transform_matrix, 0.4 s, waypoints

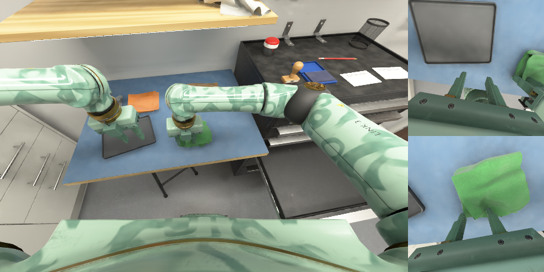R 419 68 847, -1 6 -100, 18 -98 -6, 46. L 396 237 911, 1 -7 -100, 17 -98 7, 44. Base. Head 0 58. Camera 158 0 1302, 53 0 -85, 0 -100 0
right matrix: 0.984 0.178 -0.013 0.419 0.178 -0.982 0.061 0.068 -0.002 -0.062 -0.998 0.847; gripper: 0.046
left matrix: 0.986 0.165 0.010 0.396 0.166 -0.984 -0.069 0.237 -0.001 0.070 -0.998 0.911; gripper: 0.044
base: 0.000 0.000 0.000
head: -0.001 1.013

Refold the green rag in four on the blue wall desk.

right matrix: 0.984 0.177 -0.012 0.419 0.178 -0.982 0.062 0.067 -0.001 -0.063 -0.998 0.844; gripper: 0.043
